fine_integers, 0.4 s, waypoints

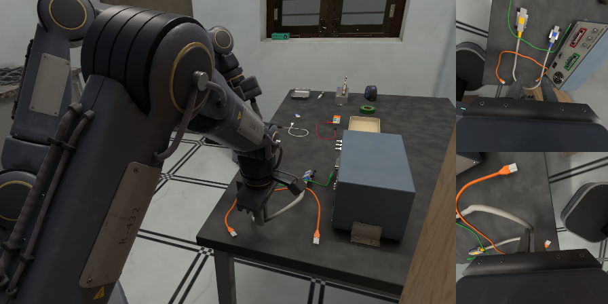R 495 60 854, 14 14 -98, -84 -50 -19, 8. L 569 207 1001, 22 -38 -90, 81 -44 38, 38. Camera 196 -403 1320, 39 79 -47, 88 -46 -5
49514,5955,85438,-25662,14508,-852,773,56859,20676,100120,23371,13228,2,3758

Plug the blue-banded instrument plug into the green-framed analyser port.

49313,4295,86374,-26306,14368,-5112,0,60874,19178,96961,25310,12637,-5,3758
